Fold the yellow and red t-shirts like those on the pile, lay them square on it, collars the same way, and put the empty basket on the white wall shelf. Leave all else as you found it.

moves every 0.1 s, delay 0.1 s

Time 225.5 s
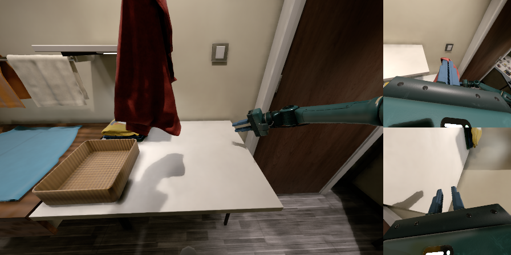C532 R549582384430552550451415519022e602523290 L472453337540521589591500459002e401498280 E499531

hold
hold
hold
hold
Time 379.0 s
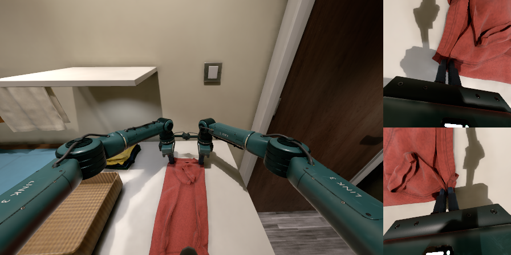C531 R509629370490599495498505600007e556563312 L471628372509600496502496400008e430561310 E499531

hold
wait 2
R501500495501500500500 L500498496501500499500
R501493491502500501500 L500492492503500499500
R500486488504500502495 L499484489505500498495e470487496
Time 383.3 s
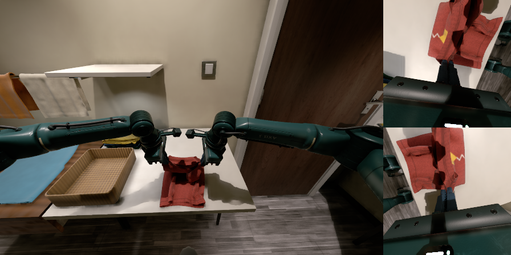C531 R508601344479595523498476597003e590550305 L471601346519595525502525403004e394545298 E499531

hold
hold
hold
hold
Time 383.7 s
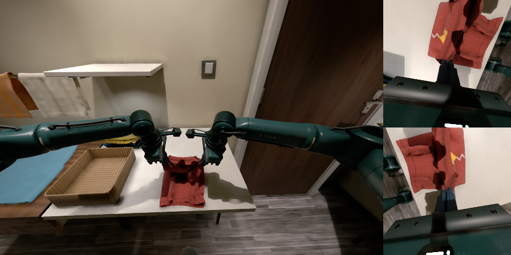C532 R509601344479595523498476597003e590550304 L471601345519595524502524403004e394545297 E499531

R500504497502500500500 L500504497502500500500
R500508492503500500500 L500508492503500500500
R500512488505500501500 L499513488505500500500
R500515486506500501500 L499515486506500500500
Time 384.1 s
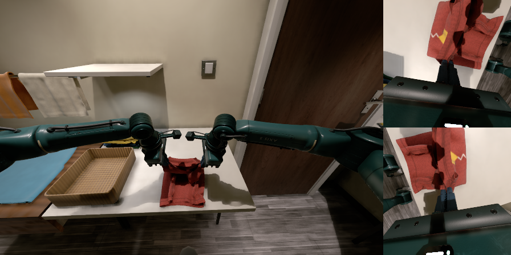C532 R508603343479595525498474597003e591551303 L471603344519595526502526404004e393546296 E499531

R500517485507500501500 L500516485507500500500
R499517485506500500500 L500517485507500500500
R499517485505500500500 L500517485506500500500
R499517485505500500500 L500517485505500501500
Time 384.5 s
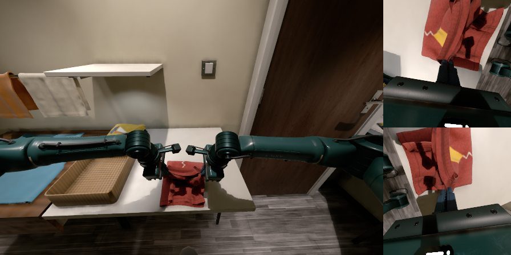C532 R508610337479592534498465594003e593554302 L470610338519592535502535406004e390550294 E499531

R500517485504500500500 L500517485504500501500
R500517485503500500500 L500517485503500501500
R500516487503501499500 L500516487503499500500
R500515488503501499500 L500515488503499500500
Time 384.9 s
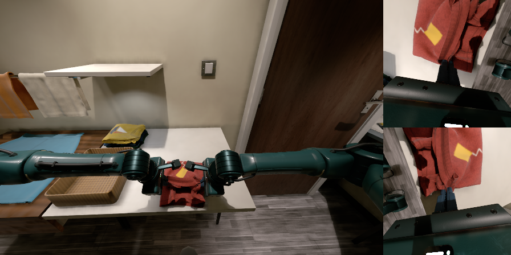C532 R508617331479590539498460591003e594559301 L470617331518590540501541409004e389554293 E499531

R500513490 L500513489e502505500
R500510492501500500500 L500509492501500501500e500504500
R500505496501500500500 L500504496e500502500
Le500501500
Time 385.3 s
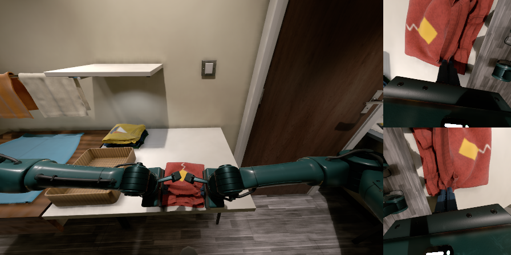C532 R508623326480588542499457590003e593563300 L470622327517589543502543410004e389557292 E499531

hold
hold
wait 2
L500501501
R500500501
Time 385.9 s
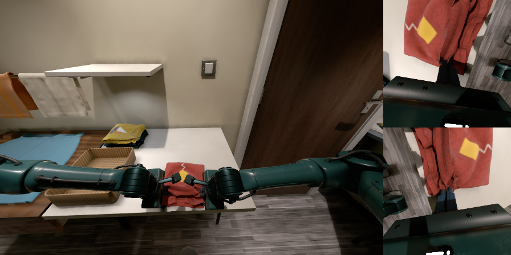C532 R508623326480588543498456590003e593563300 L470623326516589543502543410004e389558292 E499531

L499501501
hold
hold
hold
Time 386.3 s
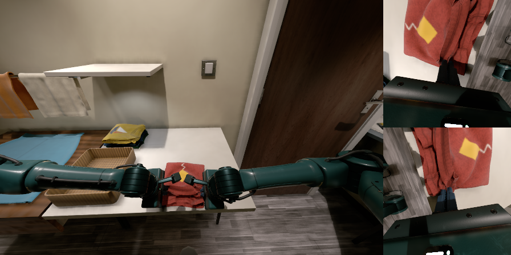C532 R508623326480588543498456590003e593563300 L470623327516589543502543410004e389558292 E499531

R500502498498500499500 L500501497498500501500
R499504496495501498500 L499503495495499501500
R499506496493501498500 L499506495493499502500
R499508497491501497500 L499509495491499502500
R500510498491501497500 L500510496491499502500
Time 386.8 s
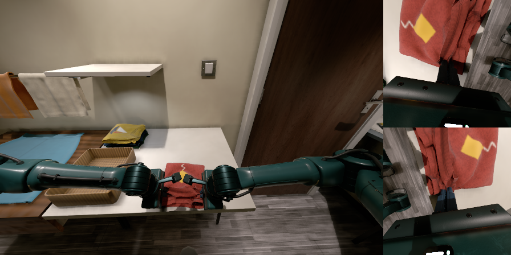C532 R508624325482591537498462592003e592563301 L470624325515591538502538407004e390558293 E499531

R500510499492500498500e495499503 L500510497491500502500
R500509499493500499500e497499502 L499509498493500501500
R500507499494500499500 L500508499495500501500
R500506499 L500507499
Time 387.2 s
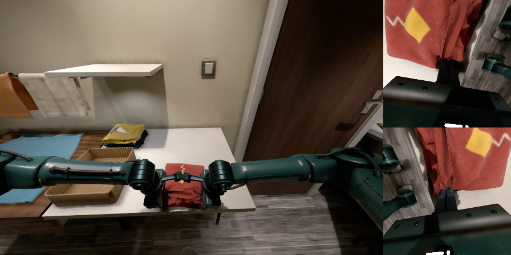C531 R508628325485595527498473596003e590563302 L470628325512595527502527404004e392558295 E499531

hold
L499505499498499500500
hold
hold
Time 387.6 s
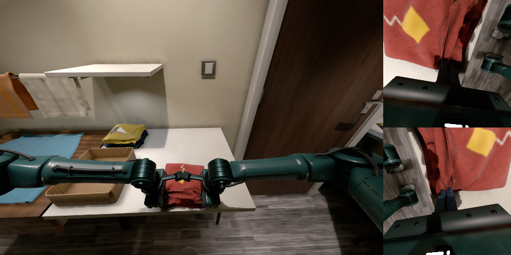C531 R508628325485596524498475597003e589563303 L470628325512596526502526403004e392558295 E499531

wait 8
R500504496 L499505496
R500504493 L499505493
R501505489 L499506489
R501504487 L499505487
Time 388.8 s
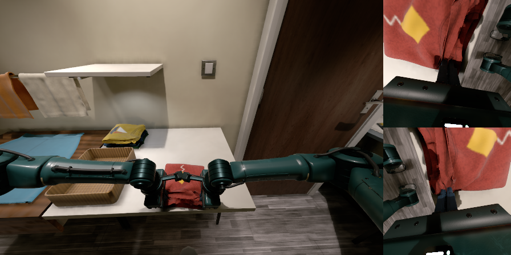C532 R507628324485596525498475597003e589563303 L470628324512596526502526403004e392558295 E499531

R501504487 L499505486
R501504487 L499505486
R501504487 L500505486
R502504488 L500505487
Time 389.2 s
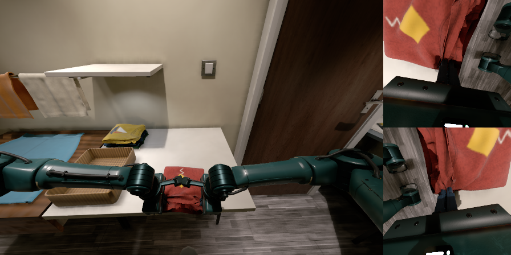C532 R508628319485596525498475597003e590564302 L470628319512596526502526403004e391559294 E499531

R502504491 L499505490
R501503492 L499505492
hold
hold
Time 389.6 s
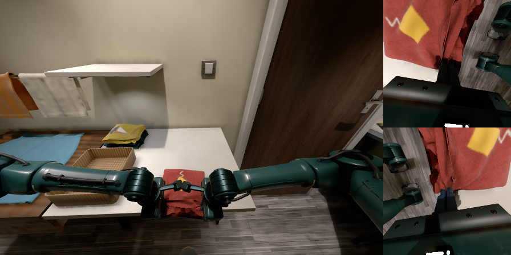C532 R508628316485596525498475597003e590565302 L470628316512596526502526403004e391559294 E499531

hold
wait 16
R501501499499500500514 L499502498498500500515
R501498499499500500509 L499500498498500500508
L499498500
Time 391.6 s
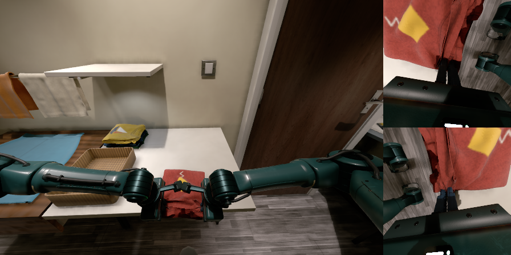C532 R508628315485596524498475597009e590565302 L470628315512596525502524403011e391559294 E499531

R500499500
R500499496498500499500 L500498496499500500500e501496501
R500498492497500499500 L501498492497500500500e500496501
R501498487496500500500 L501498487495500500500e501497501
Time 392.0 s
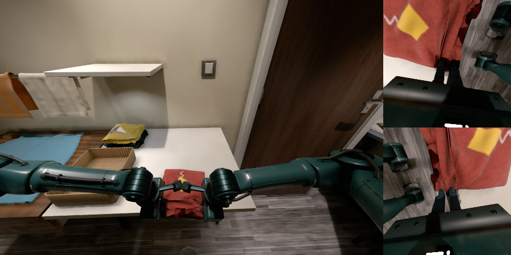C532 R508627314486596523498477597012e590564302 L470627314512596524502523403012e391558294 E499531

R501499484495500500503 L500499484494500500503
R500499483494500500500 L500499482495500500500
R500498483494500500500 L500499483495500500500
R501498484495500500500 L500498485495500500500
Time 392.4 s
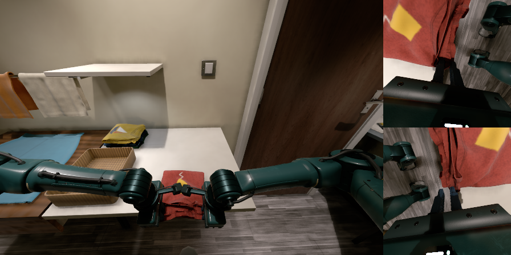C532 R508627308486598516498484599015e590564302 L470626308512598517502516401015e390557293 E499531

R503498487496500500504 L499497487496500500504
R503496490 L498495490498500499500
R504493492500500501503 L497493491500501499503
R504490493501500502500 L497490493501501499500
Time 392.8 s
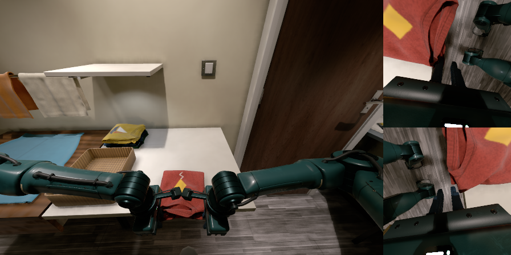C532 R509625302486598510498489599019e591564301 L470625302512599511502511401019e389557293 E499531

R504487494501500502503e506490498 L497488494502500499503
R503485495501500501500 L497486495
R503485496501500501500 L497486495501500499500
R502487498501500501500 L498488497
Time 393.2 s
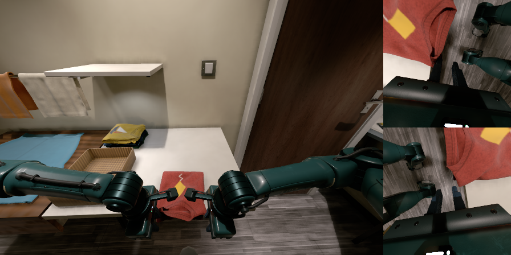C532 R510620300483598512498487599025e594561300 L468620299514598513502513401025e387555291 E499531

R501491499 L499491498501500499500
R500495500 L499495499
R500498500500500500504 L499498500500500500504
hold
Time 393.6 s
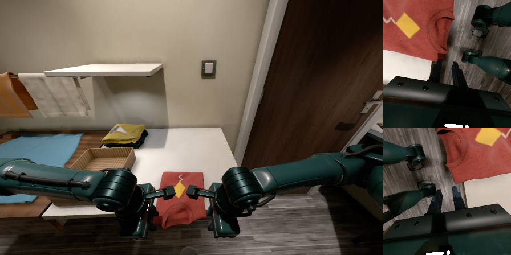C532 R511616299482598513498487599025e595559300 L468616298515598514502514401025e385553289 E499531

L501500500500500500497
R500501500500500500497
L500500500
R500500500
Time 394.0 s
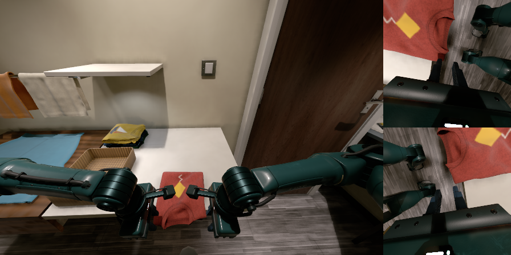C532 R511616299482598513498487599026e595559300 L468616298515598514502514401026e385553289 E499531

hold
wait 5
B498501500
B488504500
B475508500
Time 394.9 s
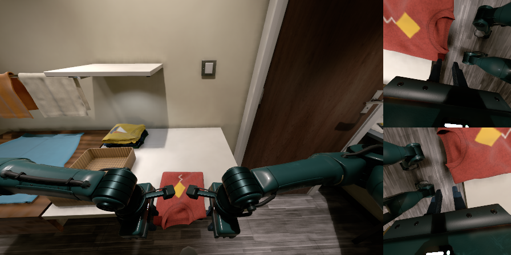C532 R511616299482598513498487599026e595559300 L468616298515598514502514401026e385553289 E499531

B461512500
B451514500
B444517500
B440518500
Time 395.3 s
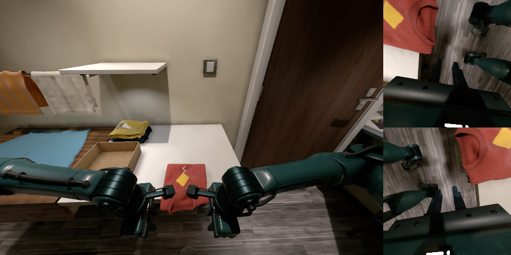C532 R511616299482598513498487599026e595559299 L468616298515598514502514401026e385553289 E499531

B440518500
B443517501
B450515501
B459512500
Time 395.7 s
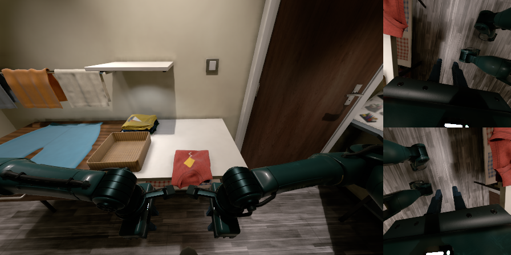C531 R511616299482598513498486599026e595559300 L468616298515598514502514401026e385553290 E499531

B471509500
B485505500
hold
hold
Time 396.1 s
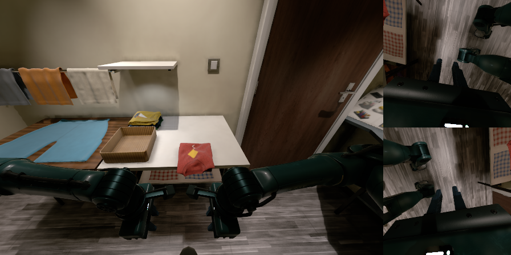C531 R511616299482598513498486599026e596559300 L468616298515598515502514401026e385553290 E499531

hold
hold
hold
hold
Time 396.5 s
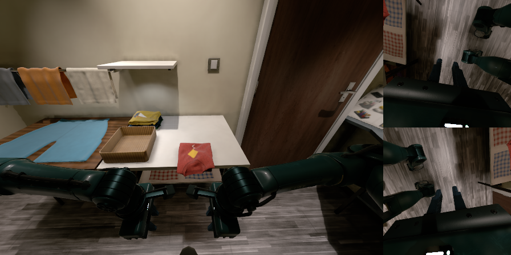C532 R511616299482598513498486599026e595559300 L468616298515598514502514401026e385553289 E499531

hold
R500505500e500505500 L500505500e500505500
R500512500e500512500 L500512500e500512500
R500520500e500520500 L500521500e500520500
R500526500e500524500 L500526500e500524500
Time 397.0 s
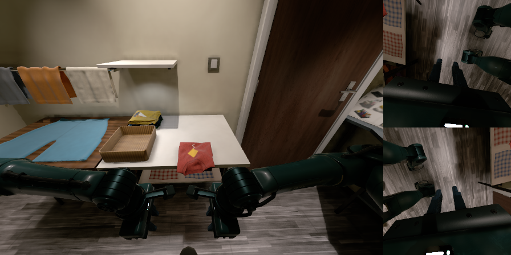C532 R511616299482598513498487599026e595559300 L468616298515598514502514401026e385553289 E499531

R500528500e500526500 L500528500e500526500
R500526500e500525500 L500525500e500525500
R500524500e500524500 L500523500e500524500
R500521500e500522500 L500521500e500522500
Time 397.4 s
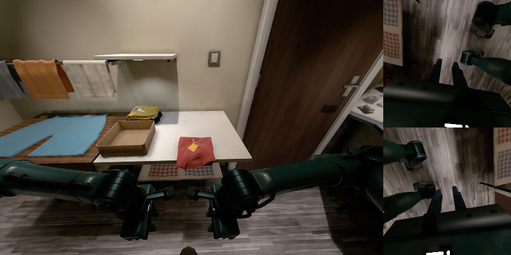C532 R511617299482598513498486599026e595560300 L468617298515598514502514401026e385554289 E499531

R500516500e500519500 L500517500e500519500
R500508500e500511501 L500509500e499511500
hold
L500499500
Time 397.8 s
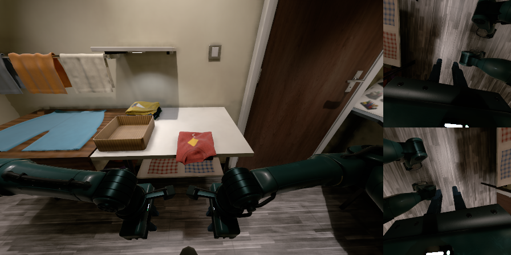C532 R511616299482598513498487599026e595559300 L468616298515598514502514401026e385553289 E499531

hold
hold
R501501505503501499504 L501500505503502499504
R501500511507502498511 L502499512507503499511
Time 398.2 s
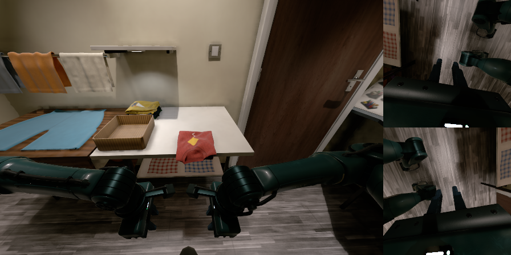C532 R511615299482598513498486599026e595558300 L468615298515598514502514401026e385552289 E499531

R502498517511503498500 L502499517510504498500
R503498521513504498507 L503499521513506497507
R503499523514504497500 L503498522514507497500
R502499523514504497506 L503498523514506497507
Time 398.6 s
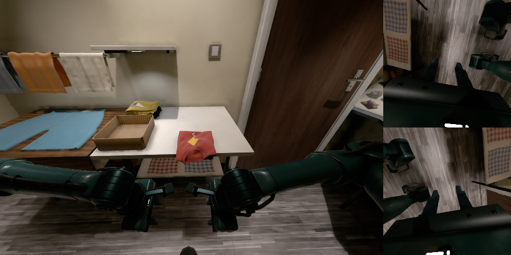C532 R512614306486595527502473596044e594558301 L469615305519595526496527404044e384553288 E499531

R503498522514505497500 L503498523513506497500
R504498522514505497507 L503498523514506497506
R503498523514504497500 L503498522514506497500
R503499523514504496507 L503498522514506497507
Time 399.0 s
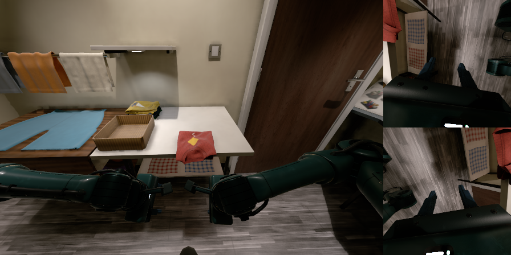C532 R513614315493588547506454588057e591558303 L470614315526587542489546412057e382555286 E499531

R503499523514504497500e489500504 L503498522514506497500
R503498522514504497507e489500504 L503498522514506497507
R503498522514505497500e490501505 L503498523513506497500
R503499522514504497506e488500505 L504498523513507497506
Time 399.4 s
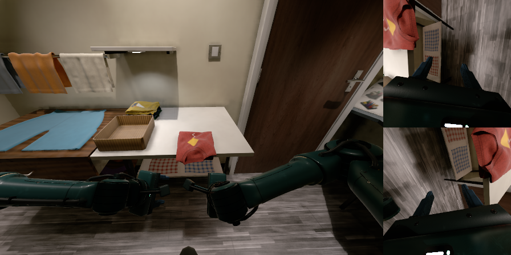C532 R515614325500577564508436576072e587559305 L471614324534575556484564425072e380558283 E499531

R503499523514504497500e487496506 L504498523514507497500
R503498522514504497507e484492507 L503498523514506497507
R503499522514505497500e481488509 L503498522514506497500
R503499522513505497507e480486509 L503497522514506497507
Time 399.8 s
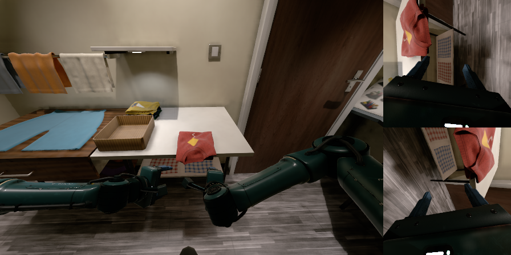C532 R516613334508562578509421561085e582557307 L473613334543562566480578440085e379561281 E499531

R503499522513504496500e480488508 L503498523514506497500
R503499522514504496505e477490507 L503498523513506497505
R503499521513504497500e479494505 L503498521513506497500
R503499519512504498504e479492505 L502498519512505497504
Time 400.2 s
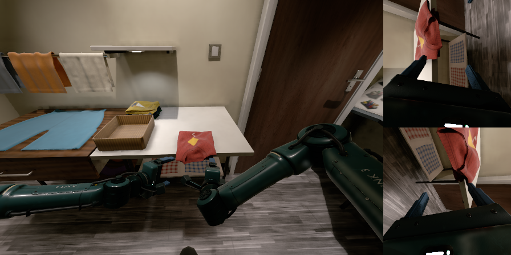C532 R517612344516544588508410543097e572552311 L474612344552546572479589459097e378565279 E499531

R503501515509503498500e481493504 L502500515509504497500e499511497
R502500511506502498500e485494503 L501500511507503498500e501510498
R501498506503501499500 L501498506e501506498
hold
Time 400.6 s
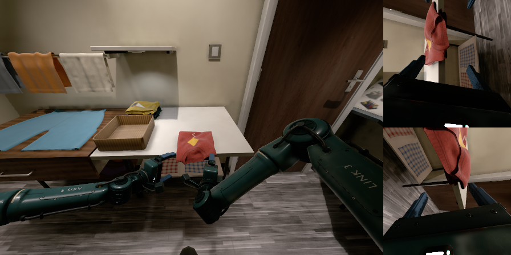C532 R518612350521530593507405530101e565549312 L475611350558533574480594473101e379570278 E499531

L500500500500500500500
R500500500500500500500
L500500501
R500501502 L502500504
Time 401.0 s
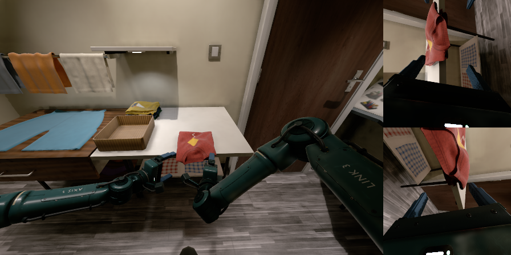C532 R518611351521529593507404529101e564549312 L475612351558533574480595474101e379571278 E499531

R501500505 L504500507
R501500509 L506500510
R501499512 L507500511
R501499513 L508500513
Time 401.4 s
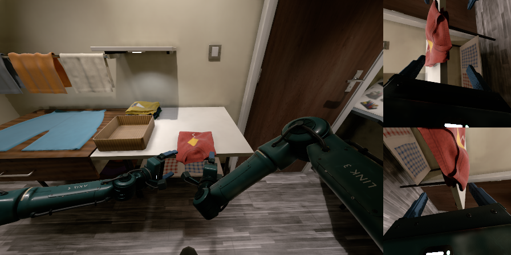C532 R519611354522529593507404529101e565549312 L477612354558533574480595474101e381571280 E499531

R502499512 L508500513
R502500513 L508500513
R502500515 L508501513
R502499517 L510500514
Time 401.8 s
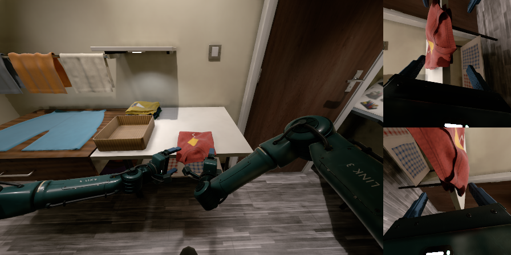C532 R520611359522529593507404529101e566548312 L481612360558533574480595474101e385572284 E499531

R503499518 L510500516
R504499519 L511500516
R504500519 L510500515
R503499517 L509500513
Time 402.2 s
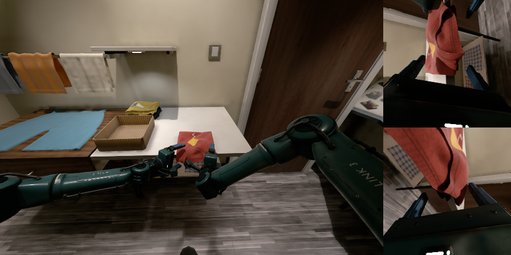C532 R521611367522529593507404529101e567547312 L485612366558532574480595474101e390572289 E499531

R502499514 L508500511
R502498510 L506500507
R501497506 L503499504
R500491501e498491500 L501495501
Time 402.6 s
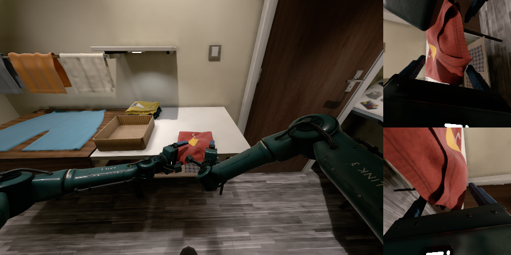C532 R522610373522529593507404529101e567547312 L488611370558533574480595474101e394572292 E499531

R499487497500500500497e501488499 L500491498500500500497
R499488493500500500507 L499491492500500500507e495490500
R498492490500500500494 L499492489500500500494e494491498
R497493489 L498491489
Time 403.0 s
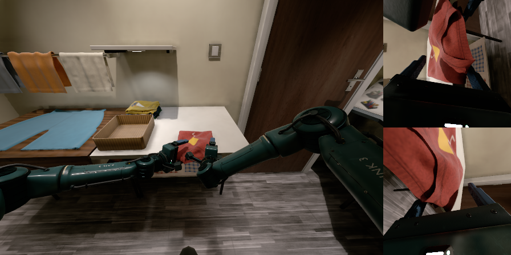C532 R522605371521530593507404529098e568543311 L488608368558533574480595474097e393570293 E499531

R497496490500500500484 L497494490500500500486
R497494494 L498491493
R498493496500501500489 L498491496500500500489
R499493498 L499492499
